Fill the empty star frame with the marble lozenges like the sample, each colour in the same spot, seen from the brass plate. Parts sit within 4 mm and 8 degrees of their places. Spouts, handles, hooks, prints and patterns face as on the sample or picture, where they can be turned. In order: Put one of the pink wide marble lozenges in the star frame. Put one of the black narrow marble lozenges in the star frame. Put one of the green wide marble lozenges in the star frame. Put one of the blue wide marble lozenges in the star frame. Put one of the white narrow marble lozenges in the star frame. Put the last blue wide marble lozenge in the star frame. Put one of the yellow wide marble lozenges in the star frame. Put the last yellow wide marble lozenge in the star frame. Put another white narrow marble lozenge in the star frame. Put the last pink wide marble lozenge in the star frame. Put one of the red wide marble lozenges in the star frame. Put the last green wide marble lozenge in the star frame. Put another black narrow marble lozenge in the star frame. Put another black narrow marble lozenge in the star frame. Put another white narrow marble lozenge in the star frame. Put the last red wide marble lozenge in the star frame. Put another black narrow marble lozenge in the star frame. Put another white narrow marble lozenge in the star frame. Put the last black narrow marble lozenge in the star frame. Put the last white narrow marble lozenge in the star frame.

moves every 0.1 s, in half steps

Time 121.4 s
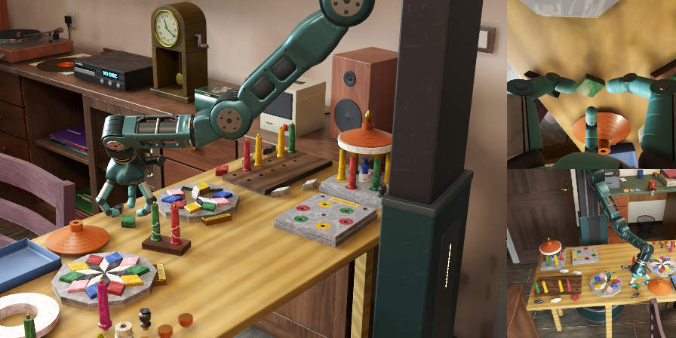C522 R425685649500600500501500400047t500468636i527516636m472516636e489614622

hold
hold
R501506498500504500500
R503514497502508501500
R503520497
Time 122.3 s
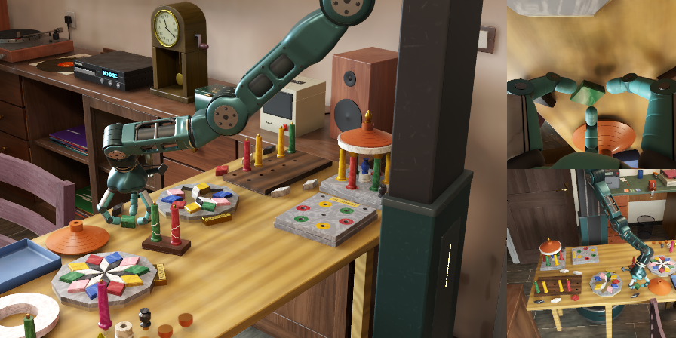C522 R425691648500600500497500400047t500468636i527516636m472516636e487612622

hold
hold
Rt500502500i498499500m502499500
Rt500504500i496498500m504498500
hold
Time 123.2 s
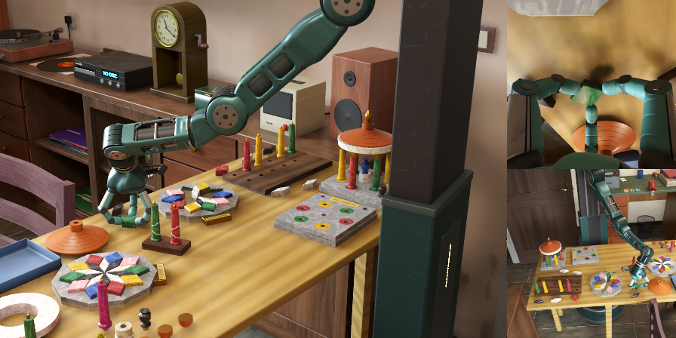C522 R425691648500600500497500400037t500473637i522513637m476514637e487612622

Rt500501498i498499498m503498498
Rt500503498i495497497m506496497
Rt500503499i496498498m505497498
R500498500t500503499
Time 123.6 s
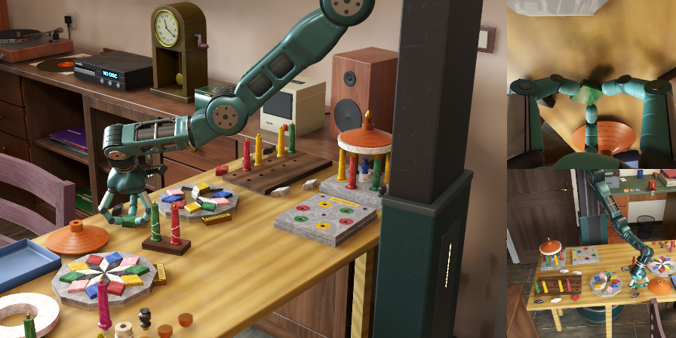C522 R425691648500600500497500400036t500473636i522513636m477513636e487612622

R500484500i495497498m505497498
R502468504500502500500i495497497
R514452521500506500500
R531448541500508500500t500504498
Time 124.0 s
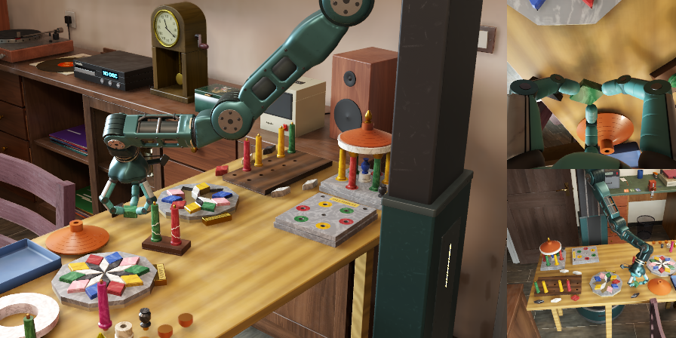C522 R427683651500600500495500400036t500473636i522513636m477513636e489615622

R549458563500512500500m506497497
R561476581500514500500t500505497i494496496
R564490589500514500500m507496496
R566498590500512500500
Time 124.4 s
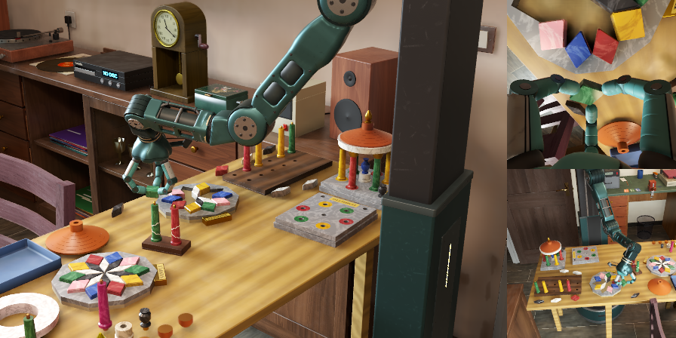C522 R439678668499600500485500401036t500473636i522513636m477513636e499621628

R564500589500512500500
R564502586500514500500
R558506578501512498500
R550510569501510498500
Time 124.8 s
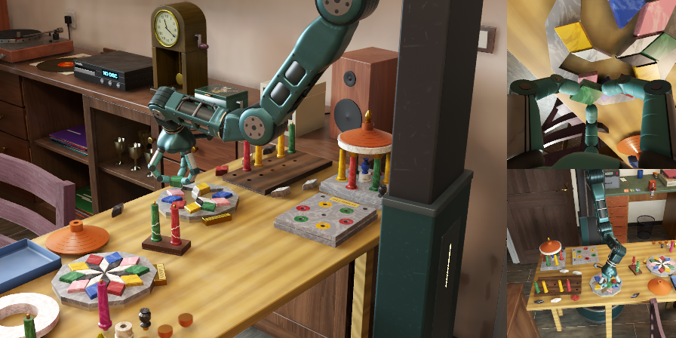C522 R452679686500600500477500403036t500473636i522513636m477513636e505623635

R535514549500508500500
R522518531500506500500
R510514513
R503508503
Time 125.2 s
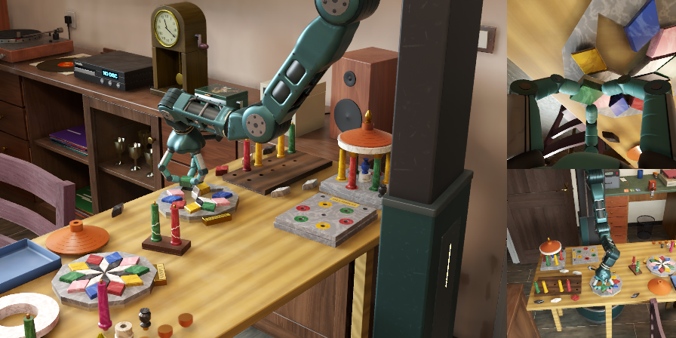C522 R456682692500600499473499404036t500473636i522513636m477513636e507623639

hold
hold
hold
R500504500
R500508500
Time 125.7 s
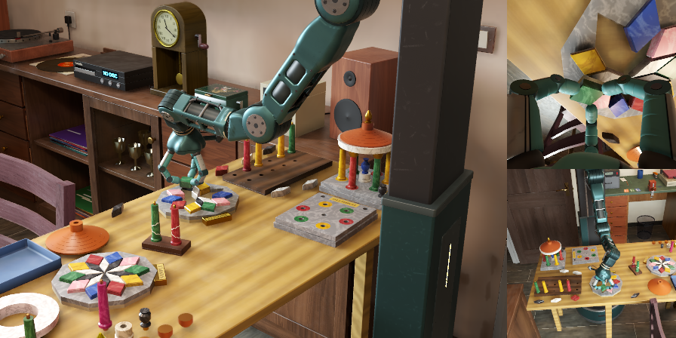C522 R456683691500600500473500404036t500473636i522513636m477513636e507623638

R500512500
R500514500
R500516500500502500500
R500512500
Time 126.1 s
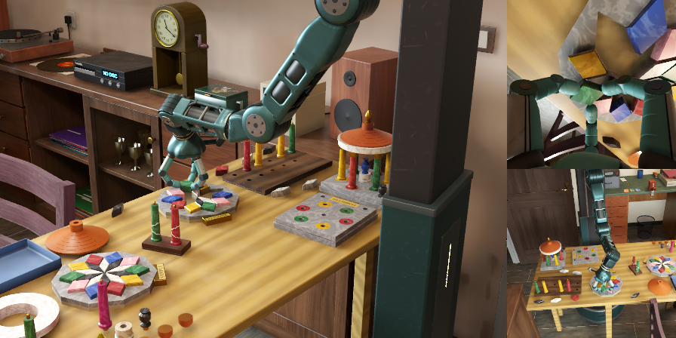C522 R457686691500600500473500404036t500473636i522513636m477513636e507623639

R500506500
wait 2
Rt500504498i495497497m505497498
Rt500501499i498499499m502499499
R500500500t500499500i501500500m499500500
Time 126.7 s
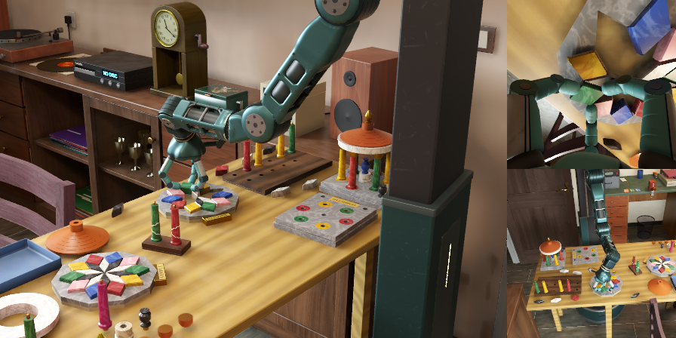C522 R457687691500600500472500404036t500473636i522513636m477513636e507623639

Rt500498500i501501500m499501500
Rt500498500i502501500m498501500
Rt500497500i504503500m497502500
hold
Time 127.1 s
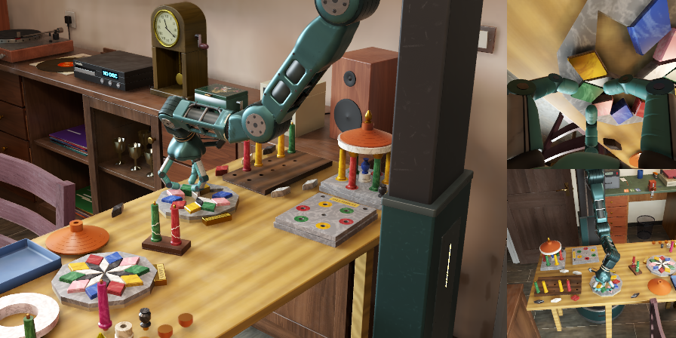C522 R457687691500600500472500404042t500470636i525514636m475515636e507623639

hold
hold
hold
R500484500500502500500
R506468499500504500500
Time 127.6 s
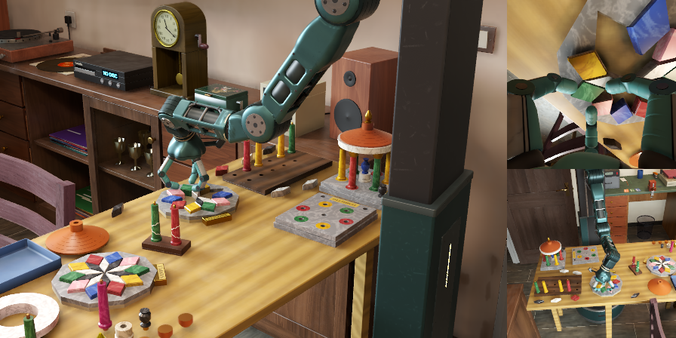C522 R457686691500600500472500404044t500469636i526515636m474515636e507623639

R527462496500510500500
R546466491501514498500
R548474492500514500500
R535486495500510500500
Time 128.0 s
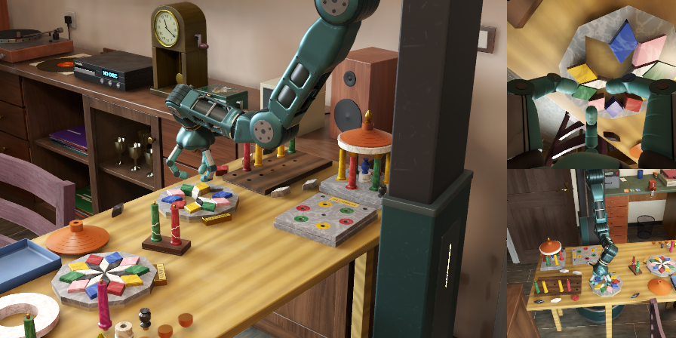C522 R464679690499600500464500407045t500469636i526515636m474515636e512626636

R520496498
hold
hold
hold
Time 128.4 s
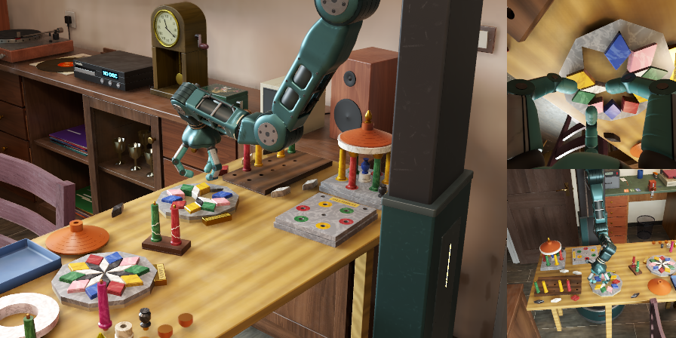C522 R466678690500600500462500408045t500469636i526515636m474515636e514627636

hold
Rt500494506i506503506m494503506
Rt500479515i520511515m480511515
Rt500460516i531518516m469518516
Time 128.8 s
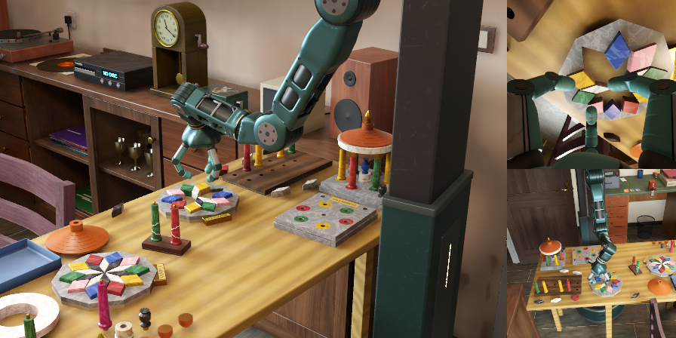C522 R466678690500600500462500407059t500462643i533519643m467519643e514627636

Rt500457510i536521510m464521510
Rt500471502
Rt500484499i517510499m483510499
hold
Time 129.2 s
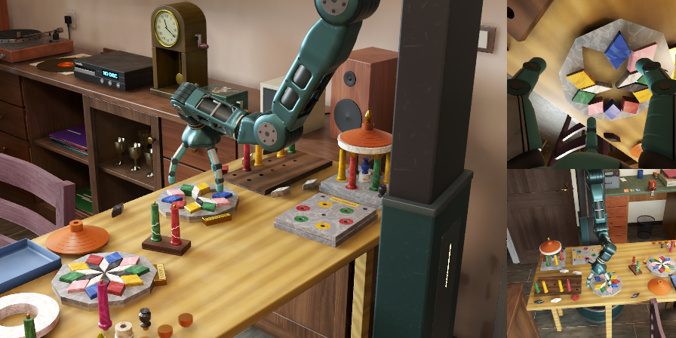C522 R466678690500600500462500407143t500419653i569540654m431540653e514627636

Rt500496499
hold
hold
R500498500
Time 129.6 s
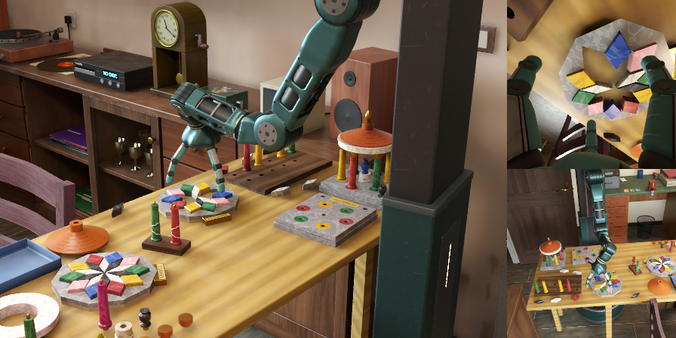C522 R466678690500600500462500407148t500415652i573542653m427542653e514627636

R500486500e499486502
R500470500e499468502
R500456500e499456502
R501450498e499454502
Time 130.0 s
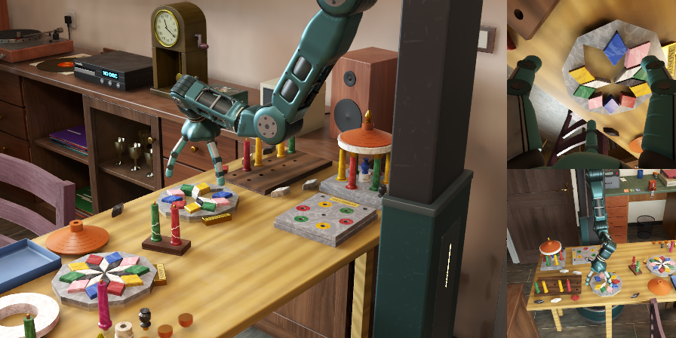C522 R466672690500600500462500407148t500415652i573542653m427542653e514622636

R501450498e499454502
R500460500e500456500
R500474500e500464500
hold
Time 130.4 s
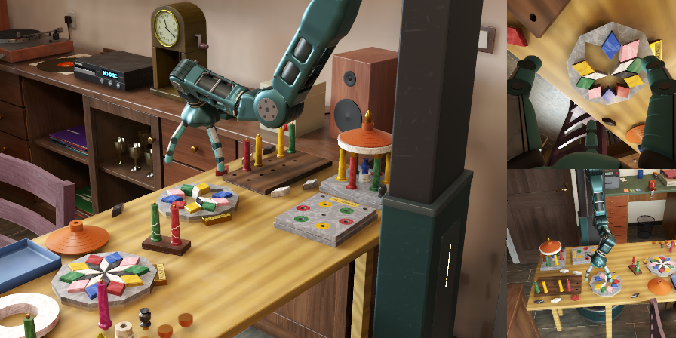C522 R466664690500600500462500407148t500415652i573542653m427542653e514612636

hold
hold
hold
hold
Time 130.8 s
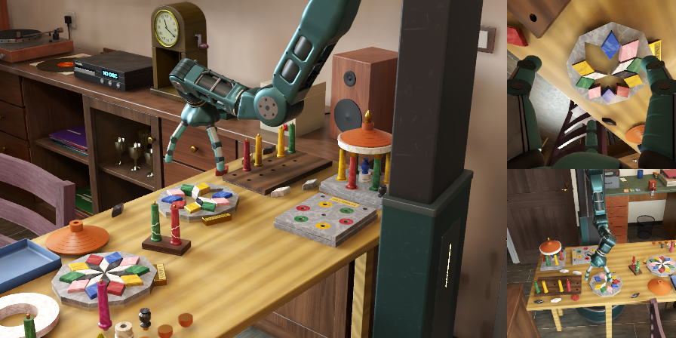C522 R466664690500600500462500407148t500415652i573542653m427542653e514612636

R500480500t500506500i496498500m504498500
R503460500t500511500i491495500m509495500
R512438502500502500500t500512500i490494500m510494500
R526422500498504499500t500510500i491495499m509495499
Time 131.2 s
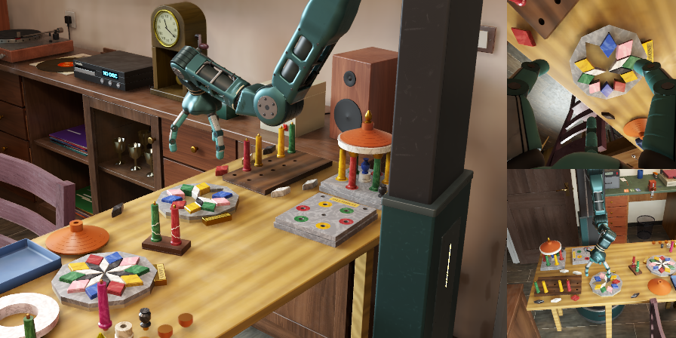C522 R468654690500600501461500408130t500427652i563537653m436537653e514612636

R548416501498506499500t500507500i491495499m509495499
R570422503500506500500t500505500i491495500m510494500
R591440502500508500500t500505500i490494500m511494500
R605460501498512499500t500506500i489494500m511494500
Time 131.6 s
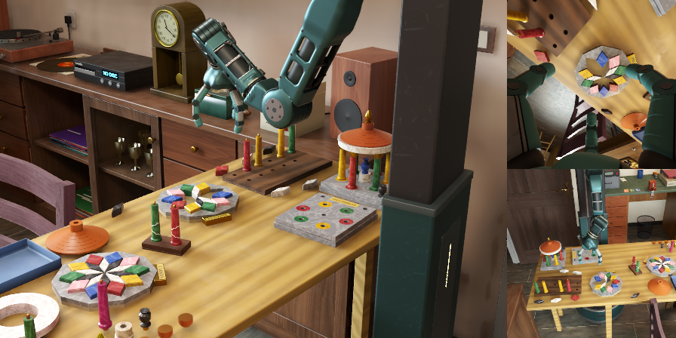C522 R484639690499600500456500410107t500435653i552530652m448530652e518614637

R612482499498514499500t500507500i490494500m510494500
R613494497498516499500t500508500i490494500m511494500
R612500496500518497500t500508500i489494500m511494500
R612500496500520497500t500509500i490494500m510494500
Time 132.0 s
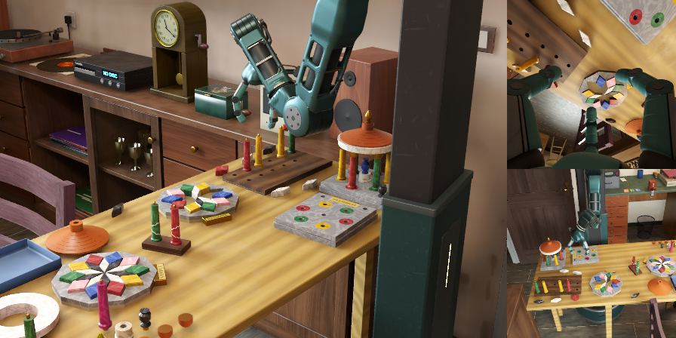C522 R508637690500600500446500416081t500444653i540523652m461523652e530618633

R614500493501522498500t500509500i490494500m510494500
R613500489500526500500t500509500i490494500m510494500
R612500486498528499500t500512500i490494500m510494500
R612500483500530497500t500512500i496497500m504498500
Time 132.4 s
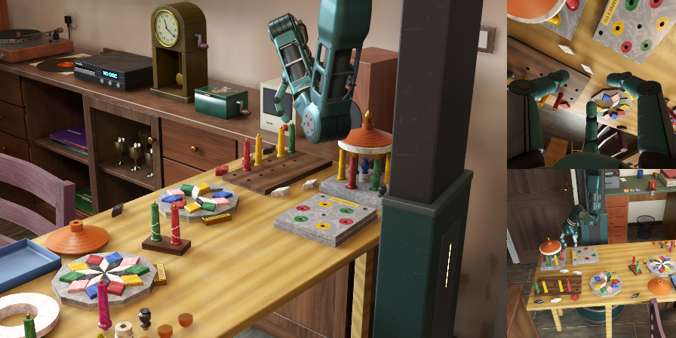C522 R532637687499600500430499428055t500457653i528516653m472516652e539620628

R612500480500530497500t500512500i496497500m504498500
R611500477500532497500t500512500i497498500m503498500
R610500476501536498500t500502499i495497499m505497499
R607502474501538498500t500502500i498499500m501499500
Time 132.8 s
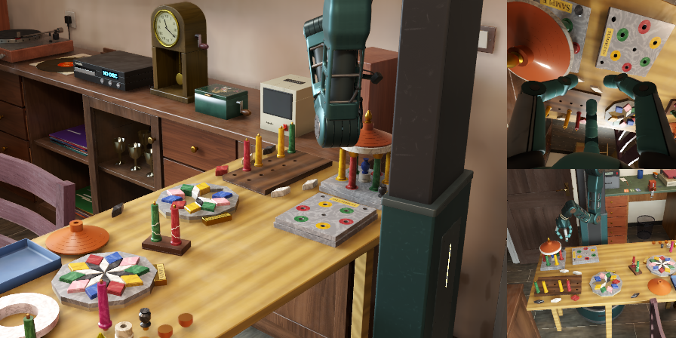C522 R556637682499600501415499448042t500467652i524514652m476514652e545621622

R602506473498538499500t500501500
R601510471498540499500t500506499i496498499m504498499
R594520473500540497500t500502500i501500500m499500500
R586532474500540497500t500501500i498499500m501499500
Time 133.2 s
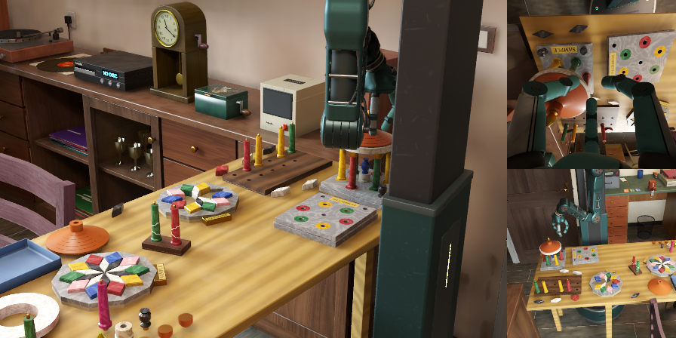C522 R577640676499600500403499474038t500471652i523513652m477513652e547621620

R574544475500540497500t500501501i502501501m498501501
R565556481500540497500
R552566483500538497500t500501500
R541570487500538500500
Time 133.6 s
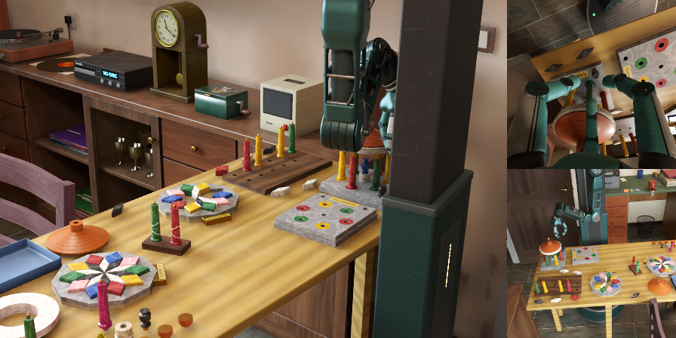C522 R590653672499600500400499503039t500472653i524514653m476514653e548622617

R530572491500540500500
R522574495500540497500
R514574496500538497500
R508572496501538498500
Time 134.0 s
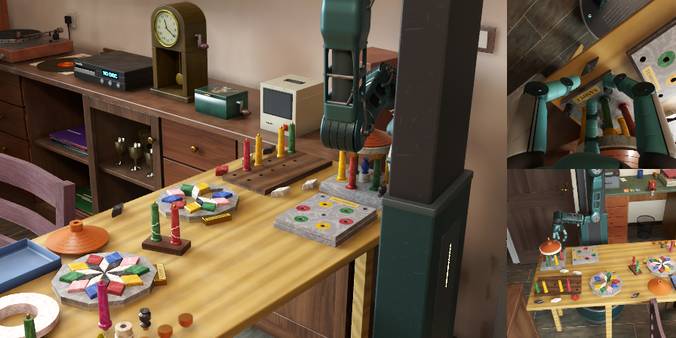C522 R594669671500600500405500531039t500472652i524514653m476514653e548622618

R504568498500532500500
R503562500500524500500
R502550501500514500500
R500540500
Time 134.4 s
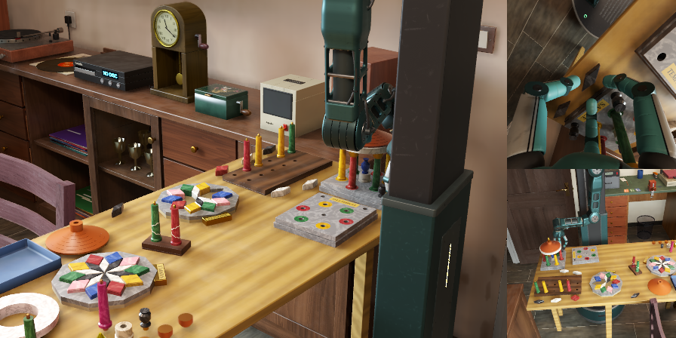C522 R595681671499600500411500546039t500472652i524514653m476514653e549621620

R500522500
hold
hold
hold
R499508502500504500500t500505500i496498500m504498500
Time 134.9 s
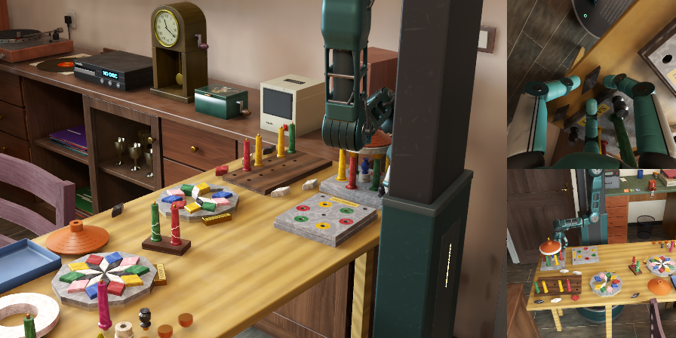C522 R595683670500600500411500546039t500472652i524514653m476514653e549621620

R499516502500508500500t500503499i495497498m505497498
R499520502t500502500i498499500m502499500
R499520502t500501500i498499500m502499500
R498516499t500504499i495497498m505497498
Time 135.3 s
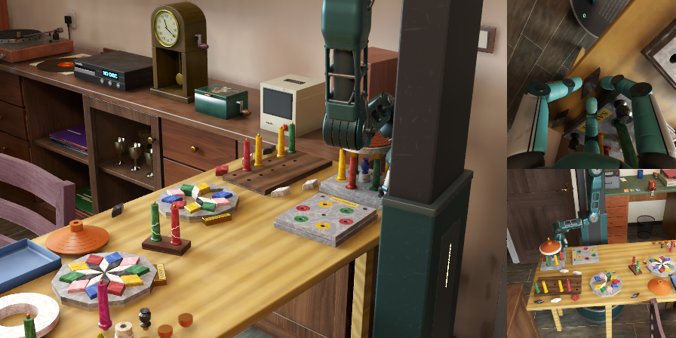C522 R594687671500600500413500549032t500475652i521512652m479512652e550621621

R500510500t500500501i499500500m501500500
R500506500t500503499i496498498m504498498
Rt500500501i502501501m498501501
Rm498501501
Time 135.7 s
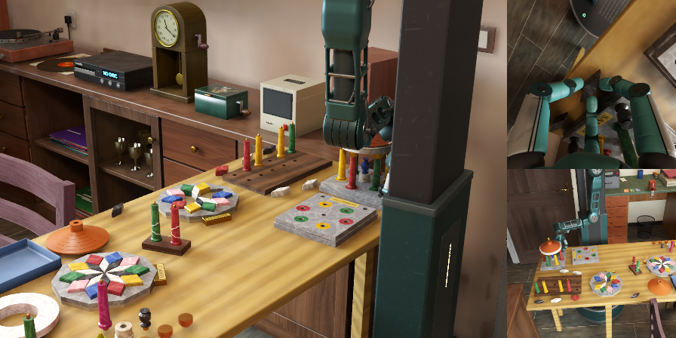C522 R594688671500600500413500549026t500478652i518510651m482510651e550621621

hold
Rt500502500i499500501m501500501
Rt500506500i497498501m503498501
Ri496498500m504498500
Rt500506500i495497500m505497500
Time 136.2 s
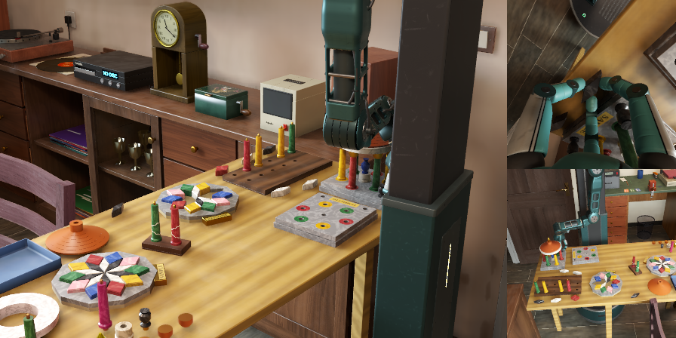C522 R594688671500600500413500549024t500481653i518511653m482510653e550621621

Rt500503498i496498498m503498498
Rt500506497i492496496m507496496
R500498500m508496496
R500488500t500507497m506496497
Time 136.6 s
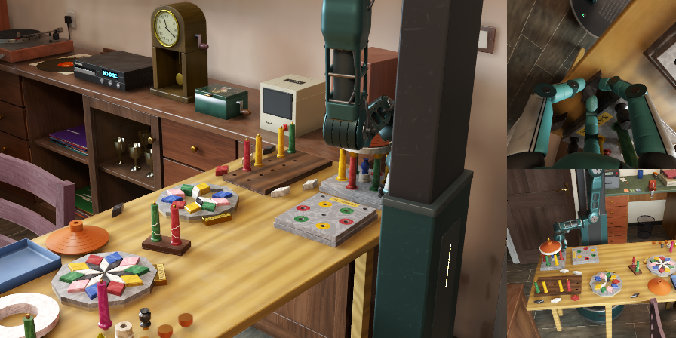C522 R594688671500600500413500549021t500481653i516509652m484509652e550621621

R500476500
R500460500501492498500m505497498
R498446499500482500500
R497440500500474500500
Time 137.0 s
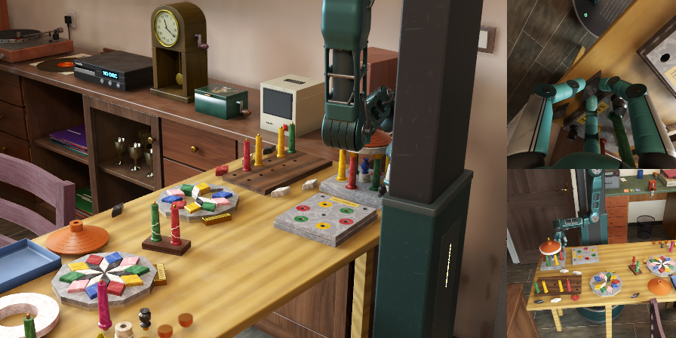C522 R594680671500600500410500543021t500481653i516509652m484509652e549621619

R499440502500466500500
R496440502500462500500
R495440503500462500500
R492438504500462500500i495496498m505496498
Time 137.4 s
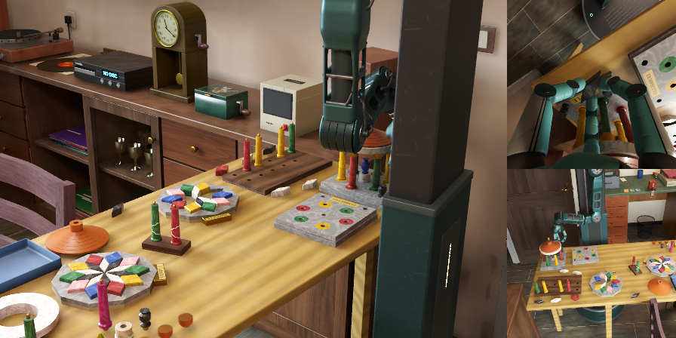C522 R593667671500600500402500518021t500481653i516509652m484509652e547622616

R489438504500462500500i495496498m505496498
R486438507500462500500i495496498m504496498
R484438507500462500500i495495497m504496498
R481436510500462500500i495495497m504496498
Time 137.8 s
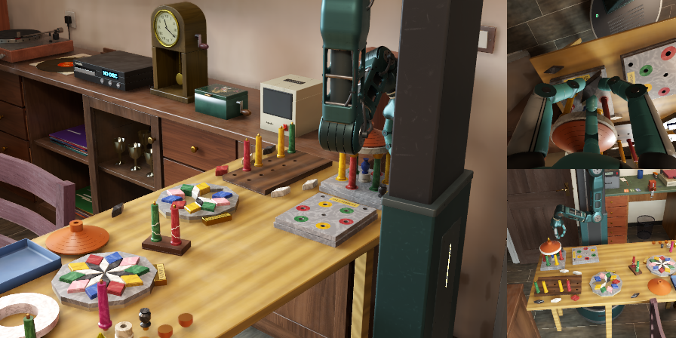C522 R591654672500600500400500490021t500481653i516510652m484509652e547622615

R477436512500462500500i495495497m504496498
R471438513500464500500i496495498m504496498
R465440515500462500500i496495498m504496498
R459442518499462502500i496495498m504496498
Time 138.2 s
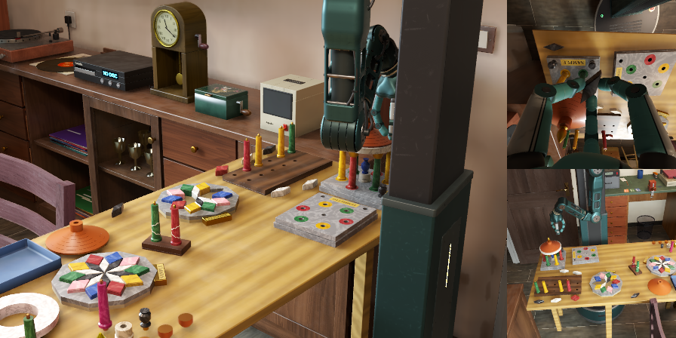C522 R585640675501600501407501463021t500481653i516510652m484509652e548622618

R453444523499462502500i496495498m504496498
R446452525500464500500i496495498m504496498
R436458528500462500500i496495498m504496498
R428466529499462502500i496495497m504496498
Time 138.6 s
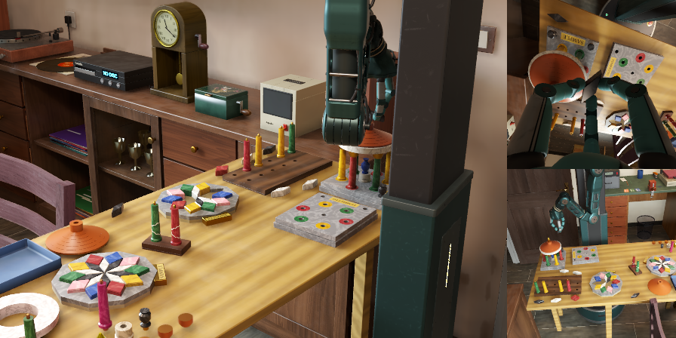C522 R573630680501600500421501438021t500481653i517510653m484509652e549621626

R419472529500462503500i496495497m503496498
R412482529500464503500i496495497m503496498
R408490528499464502500i496495498m503495498
R402496526500464500500i496495498m503495498
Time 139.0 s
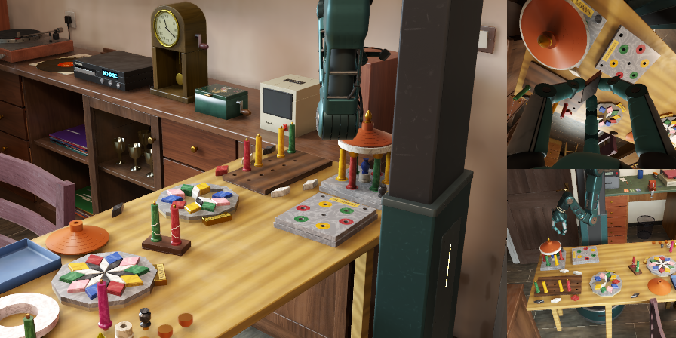C522 R555625686501600500441500419021t500481653i516509652m484509652e545620632

R394498522502464501500i496495498m503495498
R392500515500466503500i496495498m503495498
R392502509500468503500i496495498m503495498
R391500501500472503500i496495498m503495498
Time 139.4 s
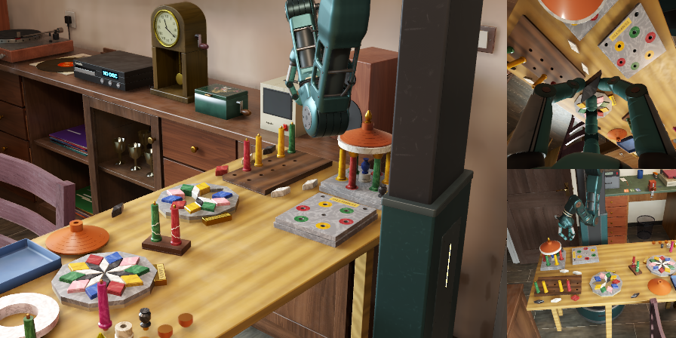C522 R532625690501600500464500407022t500481653i517510652m484509652e539619634

R390500495500474500500i496494498m503495498
R391502488500476500500i496494498m503495498
R392506484500480503500i497494497m503495498
R394514478500484503500t500508496i497494497m503495498
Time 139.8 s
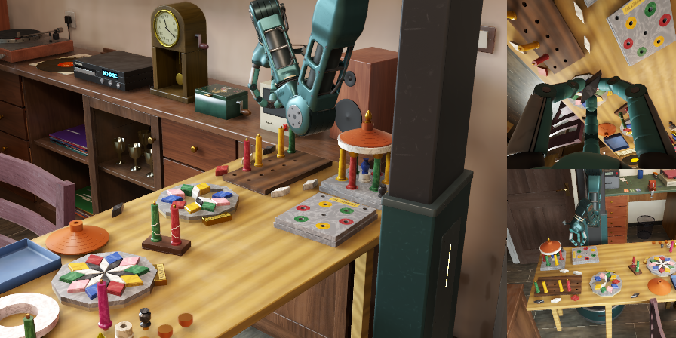C522 R508626687501600500481500402021t500481653i516509652m484509652e530617635

R398524476500486503500i497494497m503495498
R403540473499486502500i497495498m503495498
R412554472499490502500i497495498m503495498
R425570475502492501500i497495498m503495498
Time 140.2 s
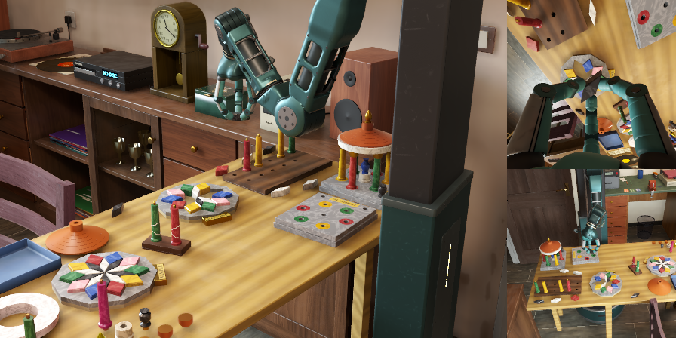C522 R488634682501600500490500401021t500481652i517510652m484509652e525617631

R435582478i497495498m503495498
R448594481499498502500i497495498m503495498
R459600487i497495498m503495498
R471606492500502503500i497495498m503495498
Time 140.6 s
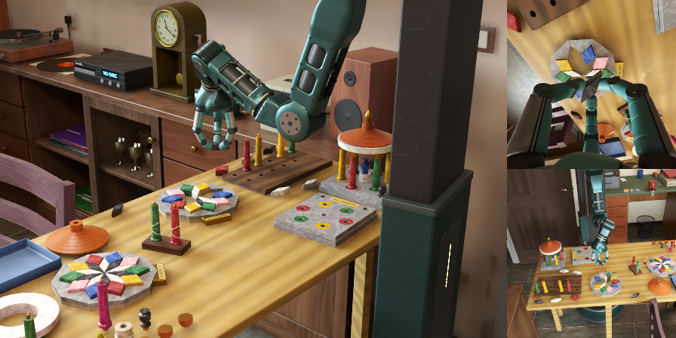C522 R476653678501600500493500400021t500481652i517510652m484509652e526618627

R481606495i497495498m503495498
R490600497502506501500i497495498m503495498
R494586498i497495498m503495498
R498564499499506502500i497495498m503495498
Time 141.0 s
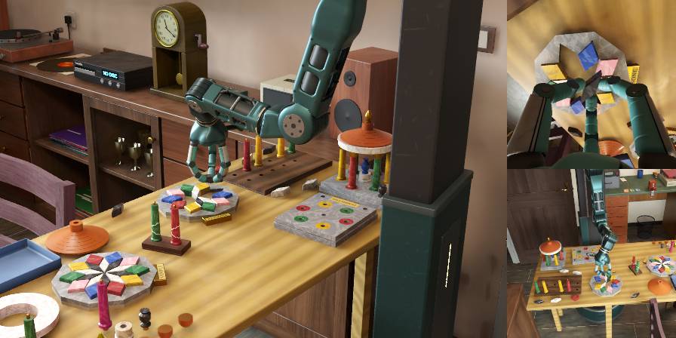C522 R472674677501600500490500401021t500481652i517510652m484509652e527619625

R500542500i497495498m503495498
R500522500502502501500i497495498m503495498
R500510500i497495498m503495498
Ri497495498m503495498
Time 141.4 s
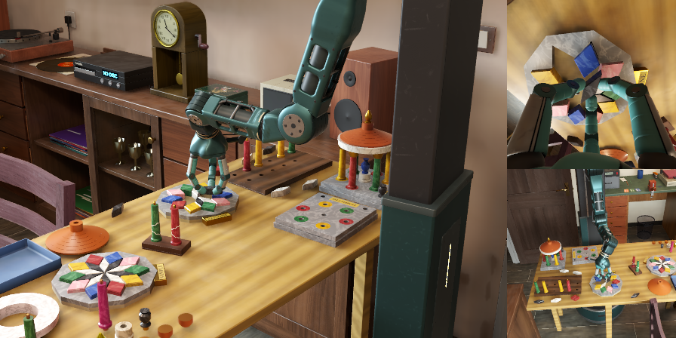C522 R472680676500600500488500401021t500481652i517510652m484509652e527619625

Ri497495498m503495498
Ri497495498m503495498
Ri497495498m503495498
R502500501i497495498m503495498
R502504501i497495498m503495498
R502506501500498500500i497495498m503495498
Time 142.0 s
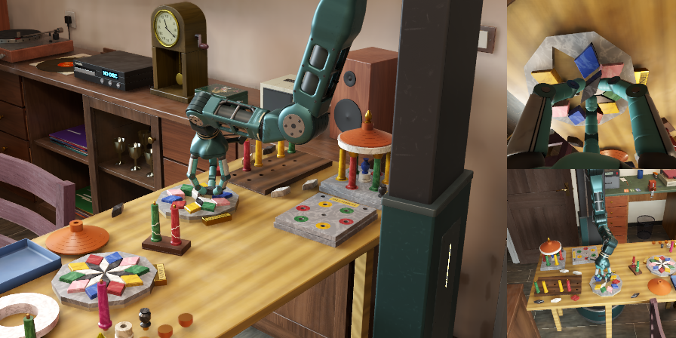C522 R472680677500600500488500401021t500481652i517510652m484509652e527619625

R500510500i497495498m503495498
R500512500i497495498m503495498
R500510500i497495498m503495498
R500508500i497495498m503495498
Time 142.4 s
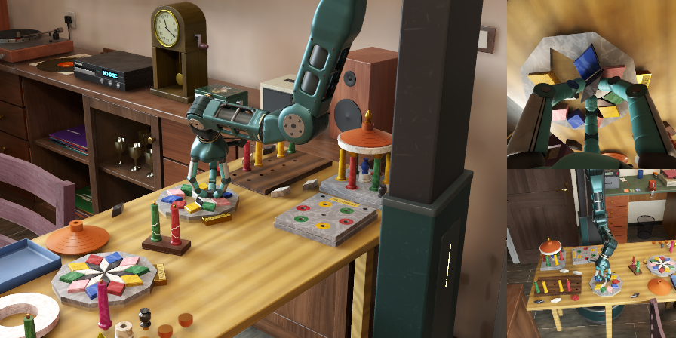C522 R472683677500600500489500401021t500481652i517510652m484509652e527619625

Ri497495498m503495498
R500502500i497495498m502495498
Ri497495498m502495498
Ri497495498m502495498
